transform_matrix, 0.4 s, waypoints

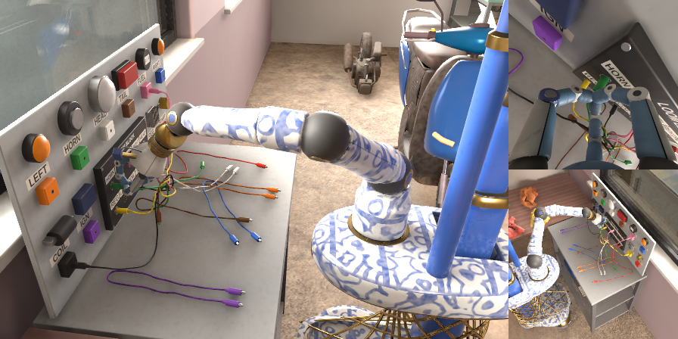R 696 107 144, 64 0 -77, 20 -97 16, 0, tips 0 -7 134, 7 2 130, -4 6 134. Base. Camera 265 972 742, 11 -85 -51, -99 -13 1
matrix: 0.743 0.197 0.639 0.696 0.252 -0.968 0.004 0.107 0.620 0.158 -0.769 0.144; gripper: 0.000; thumb: 0.000 -0.007 0.134; index: 0.007 0.002 0.130; middle: -0.004 0.006 0.134
base: 0.000 0.000 0.000

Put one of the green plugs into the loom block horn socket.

matrix: 0.739 0.193 0.645 0.692 0.251 -0.968 0.002 0.108 0.625 0.160 -0.764 0.144; gripper: 0.011; thumb: 0.000 0.010 0.119; index: -0.009 -0.005 0.115; middle: 0.018 -0.010 0.111
base: 0.001 0.000 -0.001
